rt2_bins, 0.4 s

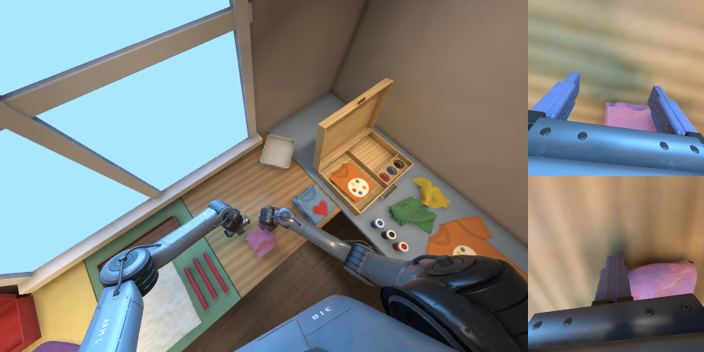R 328 -97 23, 0 0 -100, -98 -22 0, 0. L 367 42 57, 0 0 -100, 22 -97 0, 94. Base. Head -25 67. Camera 213 -24 966, 36 -17 -92, -42 -91 0

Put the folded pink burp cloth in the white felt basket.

0 128 131 128 128 128 128 255 128 128 128 128 128 128 0 128 128 128 128 128
